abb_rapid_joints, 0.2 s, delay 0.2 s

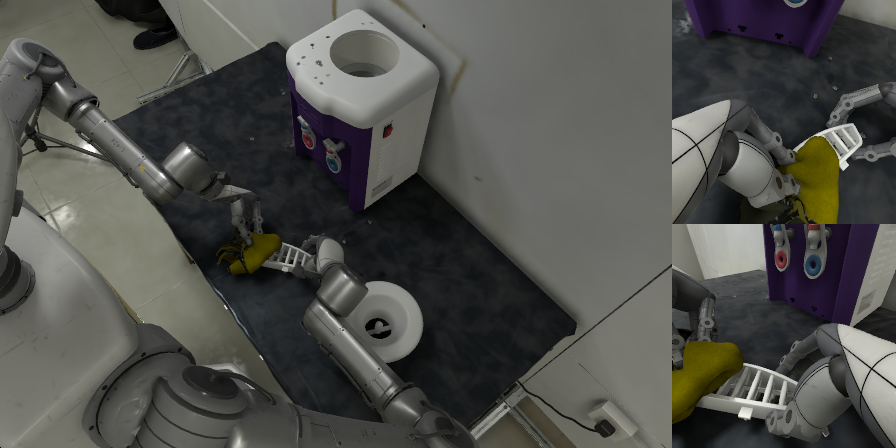R joints 33 48 -77 115 14 -31 86, 481 -27 29, -20 53 -82, 93 36 0, 40, tips 14 22 134, 25 80 136, 6 76 136, -12 72 132. L joints 51 61 -96 126 27 -36 127, 446 90 55, -35 -64 -68, -86 -5 50, 5, tips 15 -32 135, 25 -51 135, 9 -54 137, -11 -42 127. Torso joints 755. Base. Camera 100 -424 1088, 41 32 -85, 64 -77 1
T_ROB_R: MoveAbsJ [32.9,47.6,-77.0,114.9,14.3,-31.0,86.4], vmax, fine, tool0;
T_ROB_R: g_MoveTo 40.0;
T_ROB_R: Set_thumb [13.8,21.8,134.1];
T_ROB_R: Set_index [25.3,79.9,135.9];
T_ROB_R: Set_middle [6.2,76.2,135.6];
T_ROB_R: Set_ring [-11.7,71.7,131.7];
T_ROB_L: MoveAbsJ [51.5,60.5,-96.4,126.0,26.8,-36.1,126.9], vmax, fine, tool0;
T_ROB_L: g_MoveTo 4.9;
T_ROB_L: Set_thumb [15.3,-31.6,135.5];
T_ROB_L: Set_index [25.5,-51.3,134.8];
T_ROB_L: Set_middle [9.2,-54.2,136.6];
T_ROB_L: Set_ring [-10.9,-42.3,126.7];
Set_torso [755.2];
Set_base [0.0,0.0,0.0];

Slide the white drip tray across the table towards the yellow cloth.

T_ROB_R: MoveAbsJ [33.2,47.7,-77.1,114.9,14.6,-30.8,86.2], vmax, fine, tool0;
T_ROB_R: g_MoveTo 25.3;
T_ROB_R: Set_thumb [13.8,40.7,129.8];
T_ROB_R: Set_index [23.4,66.7,132.9];
T_ROB_R: Set_middle [6.8,70.5,133.4];
T_ROB_R: Set_ring [-11.3,69.8,130.4];
T_ROB_L: MoveAbsJ [50.8,60.4,-96.4,125.2,26.2,-35.9,126.8], vmax, fine, tool0;
T_ROB_L: g_MoveTo 0.0;
T_ROB_L: Set_thumb [21.4,-74.3,117.1];
T_ROB_L: Set_index [18.6,-32.3,125.1];
T_ROB_L: Set_middle [5.0,-40.7,129.1];
T_ROB_L: Set_ring [-11.2,-47.5,129.2];
Set_base [0.1,0.0,0.0];
